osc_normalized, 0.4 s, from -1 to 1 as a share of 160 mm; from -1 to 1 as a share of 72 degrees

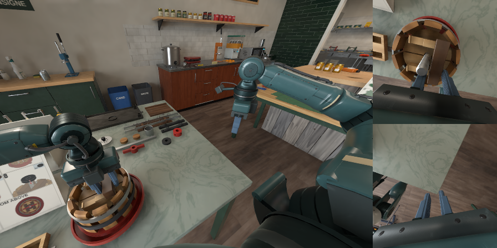R 338 -397 251, -1 0 -100, 57 -82 0, 21. L 403 56 163, 0 0 -100, 0 -100 0, 35. Base. Camera 105 -45 528, 71 -42 -57, -51 -86 0

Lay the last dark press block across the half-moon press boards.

[0.000, 0.000, 0.000, 0.000, 0.000, 0.000, 0.61, -0.005, 0.017, 0.300, 0.000, 0.000, 0.034, 0.37, 0.000, 0.000, 0.000]
